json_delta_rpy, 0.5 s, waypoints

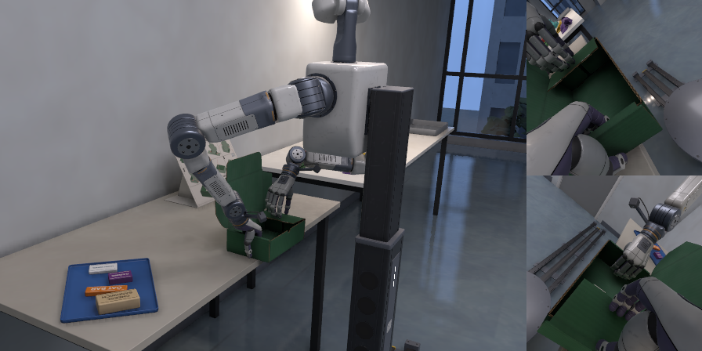R 290 -101 878, 2 5 -100, 2 100 5, 42, tips 17 17 125, 21 74 125, 4 74 125, -12 74 122, -27 77 109. L 289 117 796, 0 2 -100, 2 100 2, 8, tips 16 -33 124, 21 -54 124, 4 -58 124, -12 -57 121, -27 -68 109. Base. Camera -541 1512 1509, 48 -84 -26, -86 -50 3

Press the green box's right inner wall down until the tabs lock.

{"right": {"position": {"x": -1.7, "y": -1.0, "z": -12.0}, "rotation": {"roll": 0.3, "pitch": 0.5, "yaw": -0.1}, "grip": 0.41, "thumb": {"thumb_x": 2.8, "thumb_y": 1.0, "thumb_z": 0.1}, "middle": {"middle_x": 0.0, "middle_y": -0.7, "middle_z": 0.2}, "ring": {"ring_x": 0.0, "ring_y": 0.3, "ring_z": -0.1}, "little": {"little_x": -0.3, "little_y": -0.9, "little_z": -0.1}}, "left": {"position": {"x": 1.6, "y": 0.6, "z": -6.2}, "rotation": {"roll": 0.4, "pitch": -0.3, "yaw": 0.1}, "grip": 0.00, "thumb": {"thumb_x": -0.2, "thumb_y": -10.6, "thumb_z": -3.1}, "index": {"index_x": -1.0, "index_y": 1.8, "index_z": -0.4}, "middle": {"middle_x": -0.1, "middle_y": -1.9, "middle_z": 1.0}, "ring": {"ring_x": 0.0, "ring_y": -0.2, "ring_z": 0.0}, "little": {"little_x": 0.0, "little_y": 0.5, "little_z": 0.0}}, "base": {"forward": 0.0, "left": 0.2, "turn_left": 0.0}}
